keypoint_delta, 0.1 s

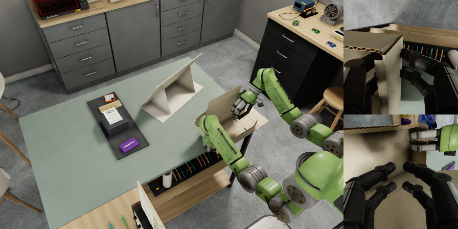R 363 1066 950, -51 78 -37, -70 -62 -35, 10, tips 18 -15 147, 18 12 147, -18 10 147, -18 -15 147. L 239 1194 826, 21 97 14, -80 25 -54, 3, tips 18 5 143, 18 -14 144, -18 -15 144, -18 4 142. Base. Camera 2075, 1 75 67, 100 -1 0

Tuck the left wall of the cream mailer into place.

R463505485499500505514514509t500506500i500494500m500494500r500506500 L499500500504499503497501498t500488494i500530481m500530481r500476487 B500500500
